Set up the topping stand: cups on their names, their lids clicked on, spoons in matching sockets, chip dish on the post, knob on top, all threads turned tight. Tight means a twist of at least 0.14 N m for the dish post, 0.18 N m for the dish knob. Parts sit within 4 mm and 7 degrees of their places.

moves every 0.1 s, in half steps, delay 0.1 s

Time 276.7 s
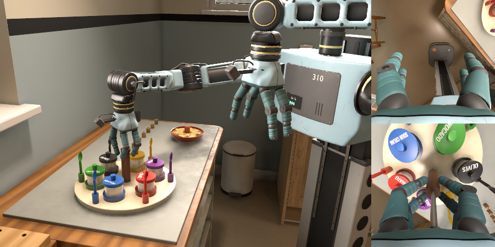C520 R455610485499600500430499572018t518483631i519517631m481517631r481483631e504563544 L541560417500600500453500588112t519566631i519434631m481434631r481566631e611507386

R503498501502358499500
R503498501500380500500
R501498502500424500500
hold
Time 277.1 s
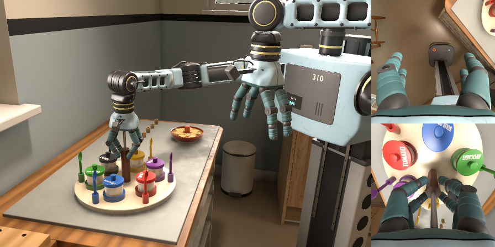C520 R455610485499600501400499502018t518483631i519517631m481517631r481483631e504562544 L541560417500600500453500588112t519566631i519434631m481434631r481566631e611507386

hold
R502498499500496500500
hold
hold
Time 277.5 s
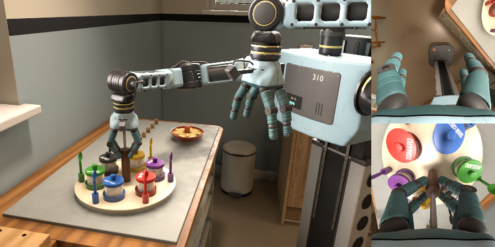C520 R455610485499600500401499487018t518483631i519517631m481517631r481483631e504561544 L541560417500600500453500588112t519566631i519434631m481434631r481566631e611507386

R503498501500498500500t500504500i500496500m500495500r500504500
hold
R503500501500498500500t500504500i500495500m500495500
Rt500504500i500495500m500495500r500504500
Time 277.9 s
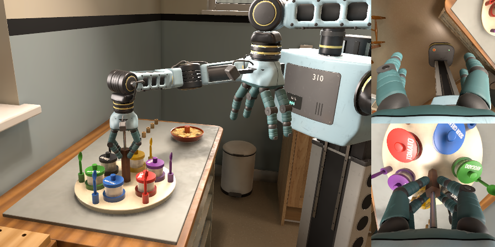C520 R455610485499600500401499485012t518487631i519514631m481514631r481486631e504561544 L541560417500600500453500588112t519566631i519434631m481434631r481566631e611507386

Rt500504500i500495500m500495500r500504500
R503498501500506500500t500504500i500495500m500495500r500504500
R503498501500544500500t500504500i500495500m500495500r500504500
R503498501500588500500t500499500i500495500m500495500r500504500e503514492
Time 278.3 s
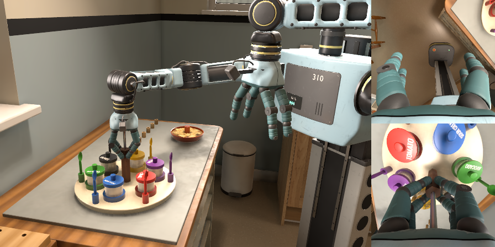C520 R455610485499600500401499487003t518490631i519509631m481509631r481490631e504561544 L541560417500600500453500588112t519566631i519434631m481434631r481566631e611507386

R503498501498622501500i500495500m500499499r500504500
R503500501498636501500m500500499r500504500
R504500500498640501500t500507498i500493497m500490496r500506498
R504500500498642501500t500517492i500481488m500475486r500519489
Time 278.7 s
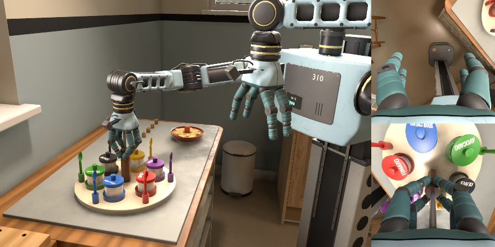C520 R455610485499600500413499550001t518489631i519506631m481509632r481493631e505563543 L541560417500600500453500588112t519566631i519434631m481434631r481566631e611507386

R503498501500644500500t500525487i500470478m500463475r500530479
R503498501500644500500t500524485i500468474m500463472r500532474
R503498501500644500500i500468475r500532476
R503496501499644503500m500465473
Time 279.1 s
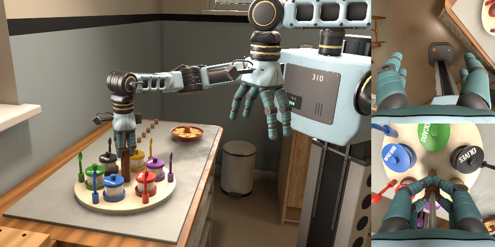C520 R455610485500600500476500597000t519493630i519503630m481505631r481495630e505565543 L541560417500600500453500588112t519566631i519434631m481434631r481566631e611507386

R502496499499644503500
R502496499499644503500
R502498499498644501500
R503498501500644500500
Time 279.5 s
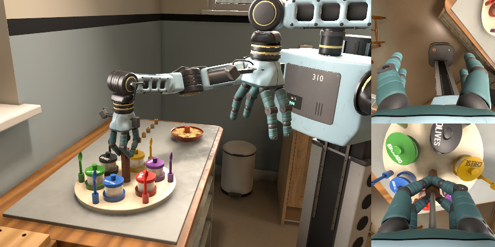C520 R455610485499600500553500585000t519493630i519503630m481505631r481495630e505566543 L541560417500600500453500588112t519566631i519434631m481434631r481566631e611507386

R503498501500644500500
R503498501500644500500
R503496501499644503500
R503498501499644503500
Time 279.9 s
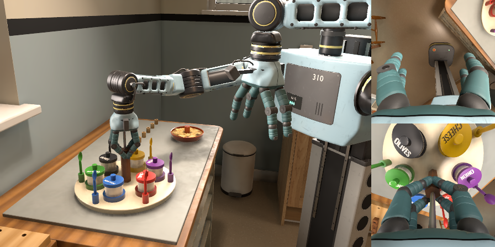C520 R455611485500600500598500520000t519493630i519503630m481505631r481495630e505568542 L541560417500600500453500588112t519566631i519434631m481434631r481566631e611507386

R501498502498644501500e502516486
R501498502498644501500
R501498502500644500500
R503498501500642500500
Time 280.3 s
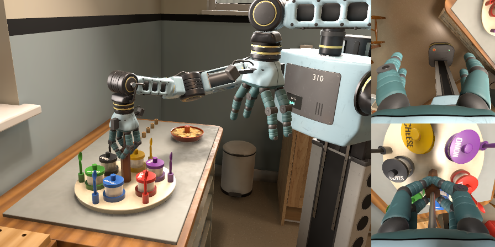C520 R455611485499600500582501443000t519494629i519503630m481505631r481495630e506570541 L541560417500600500453500588112t519566631i519434631m481434631r481566631e611507386

R503498501500642500500
R503498501498644501500
R503498501498644501500
R503498503498636501500
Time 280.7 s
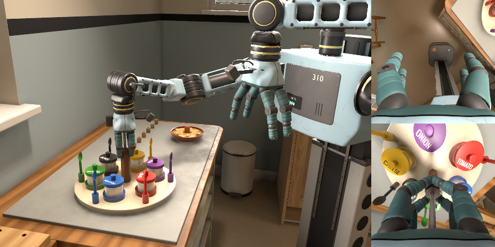C520 R455611485499600500516501401000t519494630i519503630m481505631r481495630e507572539 L541560417500600500453500588112t519566631i519434631m481434631r481566631e611507386

R503498503500598500500
R503496503500556500500
hold
hold
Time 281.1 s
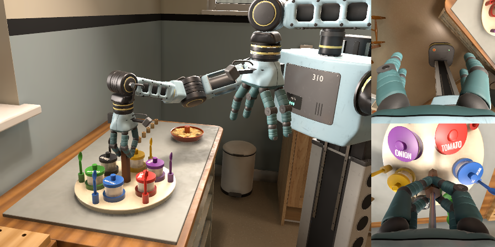C520 R455611485499600500464500407000t519494629i519503630m481505631r481495630e507574539 L541561417500600500453500588112t519566631i519434631m481434631r481566631e611507386

hold
hold
R503498501500498500500t500510495i500485491m500482490r500516491
R503498501500496500500t500497501i500504501m500503500r500497501
Rt500489501i500513501m500511500r500488501
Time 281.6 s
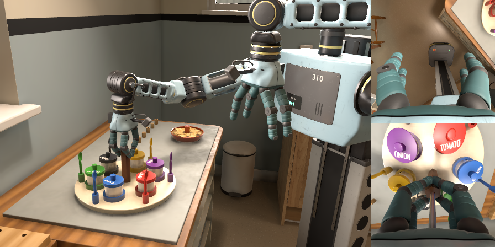C520 R455611485500600500463500407000t519493630i519504630m481506631r481495630e507574538 L541560417500600500453500588112t519566631i519434631m481434631r481566631e611507386

R503498501500490500500t499490501m500511500
R503498501500454500500i500513501m500510500r500489501
R503498501500412500500i500506500m500505500r500494500
R503498501500378500500i500502500m500502500r500498500
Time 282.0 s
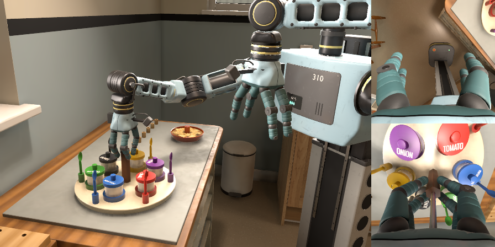C520 R455610485500600500476500403017t518483631i519517631m481516631r481484631e507574538 L541560417500600500453500588112t519566631i519434631m481434631r481566631e611507386

R503498501500364500500e497490503
R503498501502360499500
R503498501502358499500
R503498501500358500500
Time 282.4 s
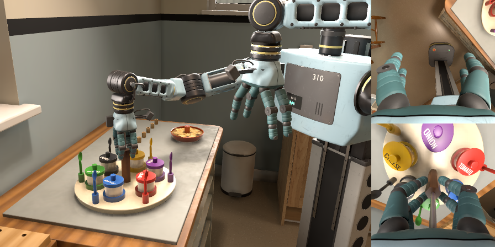C520 R455610485500600500548501412019t518483631i519517631m481517631r481483631e507572540 L541560417500600500453500588112t519566631i519434631m481434631r481566631e611507386

R503498501500358500500
R503498501500358500500
R503498501500356500500
R503498501500356500500
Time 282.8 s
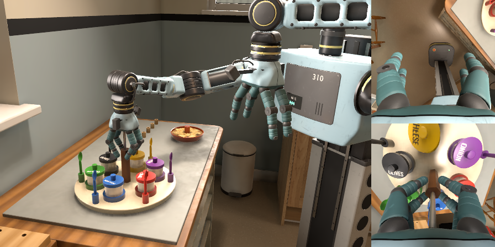C520 R455610485499600500596501474019t518483631i519517631m481517631r481483631e506570541 L541560417500600500453500588112t519566631i519434631m481434631r481566631e611507386

R501500502500358500500
R503498501502358499500
R503498501503358501500
R502498499500358500500
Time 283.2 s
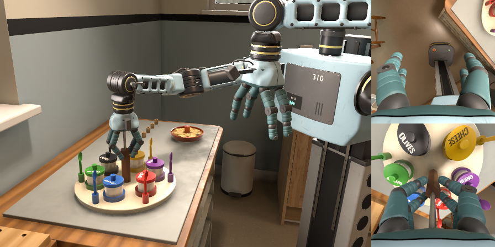C520 R455610485500600500586500551018t518483631i519517631m481517631r481483631e505567542 L541560417500600500453500588112t519566631i519434631m481434631r481566631e611506386

R502498499500356500500
R503498501500356500500
R503498501500358500500
R503498501500358500500
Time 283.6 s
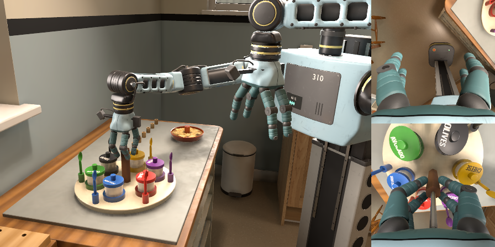C520 R455610485499600500522500597018t518483631i519517631m481517631r481483631e505565543 L541560417500600500453500588112t519566631i519434631m481434631r481566631e611506386

R501498502502358499500
R501500502502358499500
R503498501502358499500
R503498501500356500500e499498498
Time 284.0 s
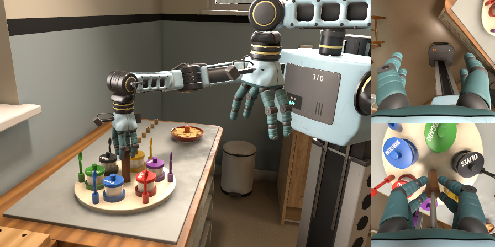C520 R455610485499600501446499584018t518483631i519517631m481517631r481483631e505564543 L541560417500600500453500588112t519566631i519434631m481434631r481566631e611506386

R503498501500356500500
R503500501500356500500
R503500501502364499500
R503498501502402499500
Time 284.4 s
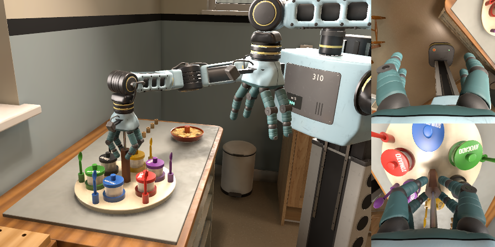C520 R455610485499600500402499519018t518483631i519517631m481517631r481483631e504563544 L541560417500600500453500588112t519566631i519434631m481434631r481566631e611506386

hold
R503498501500478500500
hold
hold
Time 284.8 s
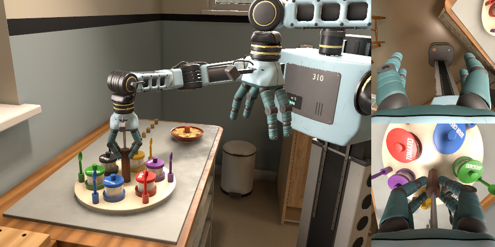C520 R455610485499600501401499486018t518483631i519517631m481517631r481483631e504562544 L541560417500600500453500588112t519566631i519434631m481434631r481566631e611506386

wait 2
R502498499500500500500t500504500i500495500m500495500r500504500
R502498499500498500500
Rt500504500m500495500r500504500
R503498501t500504500i500495500m500495500r500504500
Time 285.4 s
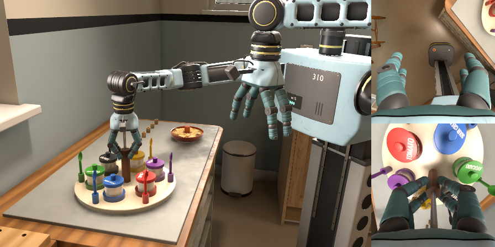C520 R455610485499600501401499485013t518485631i519514631m481515631r481485631e504562544 L541560417500600500453500588112t519566631i519434631m481434631r481566631e611506386

Rt500504500i500495500m500495500r500504500
R503498501500506500500t500504500i500495500m500495500r500504500
R503498501500544500500t500504500i500495500m500495500r500504500
R503498501498588501500t500504500i500495500m500495500r500504500
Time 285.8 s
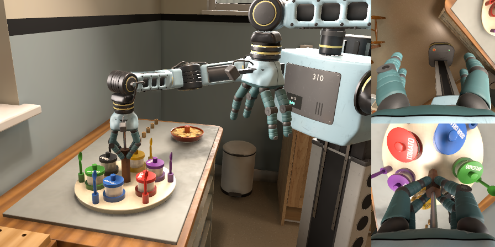C520 R455610485499600501401499485004t518490631i519509631m481510631r481489631e504562544 L541560417500600500453500588112t519566631i519434631m481434631r481566631e611506386

R503500501498622501500t500499500m500500499r500504500
R503500501498636501500m500500499r500505500
R503500501498642501500t500506498i500492496m500490496r500507497
R503500501498644501500t500517492i500479488m500475487r500519489
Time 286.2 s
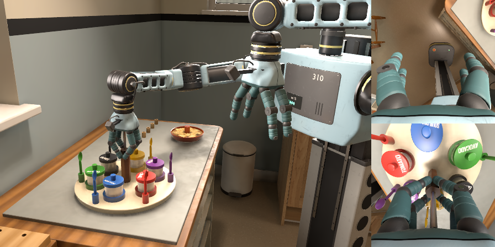C520 R455610485499600500409499541000t518490631i519506632m481510632r481493631e504563544 L541560417500600500453500588112t519566631i519434631m481434631r481566631e611506386

R503500501498644501500t500525485i500469477m500464475r500529478
R503498501500644500500t500525484i500467474m500464473r500532475
R503498501500644500500i500467474
R503496501500644500500t500523486r500531476e501512488
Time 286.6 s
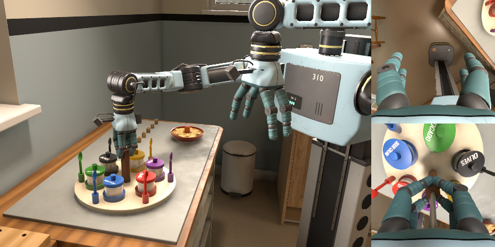C520 R455611485499600500466500594000t519494630i519504630m481506630r481496630e505564543 L541560417500600500453500588112t519566631i519434631m481434631r481566631e611506386

R503498501499644503500
R503498501499644503500
R503498501499644503500
R503498501500644500500
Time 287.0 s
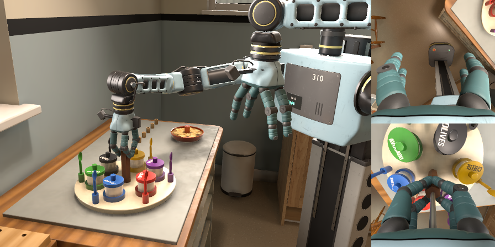C520 R455611485499600500545500590000t519494630i519504630m481506630r481496630e505566543 L541560417500600500453500588112t519566631i519434631m481434631r481566631e611507386

R503498501500644500500
R503498501500644500500
R503498501498644501500
R503498501498644501500
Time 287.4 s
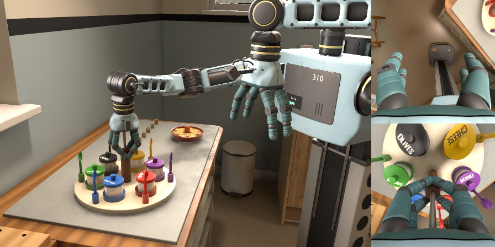C520 R455611485499600501596500529000t519494630i519504630m481506630r481496630e505568542 L541560417500600500453500588112t519566631i519434631m481434631r481566631e611507386

R503498501498644501500e503516488
R503498501500644500500
R503498501500644500500
R503498501500644500500
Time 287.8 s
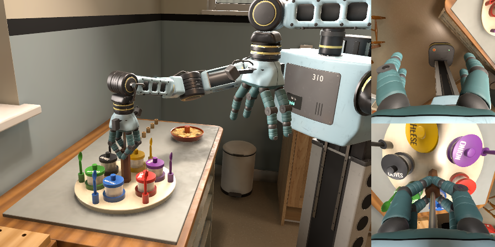C520 R455611485499600500587501451000t519494630i519504630m481506630r481496630e506570541 L541560417500600500453500588112t519566631i519434631m481434631r481566631e611507386

R503498501499644503500
R503498501499644503500
R503498501498644501500
R503498501498636501500
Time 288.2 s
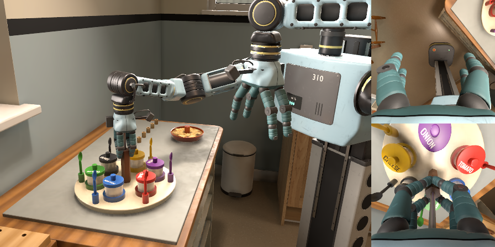C520 R455611485499600500525501403000t519494630i519504630m481506630r481496630e507572540 L541560417500600500453500588112t519566631i519434631m481434631r481566631e611507386

R503498501500598500500
R503498501500556500500
hold
hold
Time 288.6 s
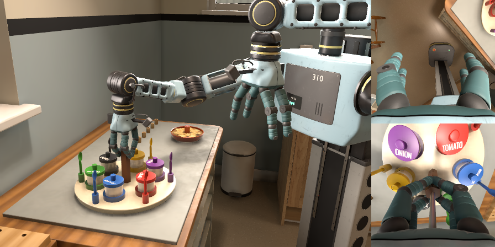C520 R455611485499600500465500406000t519494630i519504630m481506630r481496630e507574539 L541560417500600500453500588112t519566631i519434631m481434631r481566631e611507386

hold
hold
R503498501500498500500t499511495i500485490m500482490r500515491
R503498501500496500500t500498501i500504501m500502501r500497501
Rt500489501i500513501m500511500r500488501
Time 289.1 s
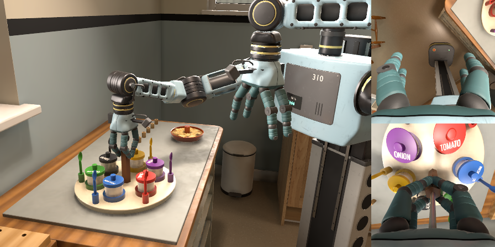C520 R455611485499600500462500407000t519494630i519504630m481506630r481496630e507574539 L541560417500600500453500588112t519566631i519434631m481434631r481566631e611507386

R503498501500490500500m500511500
R503498501500454500500i500511501m500510500r500489501
R503498501500412500500m500505500
R503498501500380500500i500502500r500498500e496492502
